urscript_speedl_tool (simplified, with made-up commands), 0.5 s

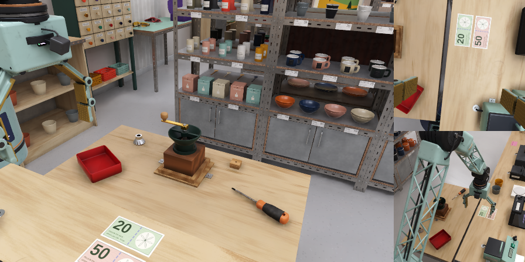R -300 310 511, 0 100 0, -45 0 -89, 176. Base. Camera 1417, 1 49 87, 100 -2 0

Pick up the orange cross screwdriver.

speedl(in_tool([0.135, -0.096, 0.019, 0.00, 0.00, -0.55]), a=5)
rq_move(72)
set_base([0.000, 0.001, 0.000])
